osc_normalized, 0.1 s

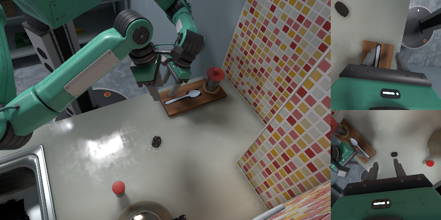R 571 -120 243, 27 14 -95, 44 -90 0, 46. L 520 35 82, -18 -27 -95, -85 52 1, 60. Base. Camera 810 -491 755, -28 51 -81, 83 56 7

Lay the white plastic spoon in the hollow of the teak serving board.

[0.000, 0.000, 0.000, 0.000, 0.000, 0.000, 0.17, -0.120, -0.081, 0.026, 0.000, 0.000, 0.000, -0.09, 0.000, 0.000, 0.000]
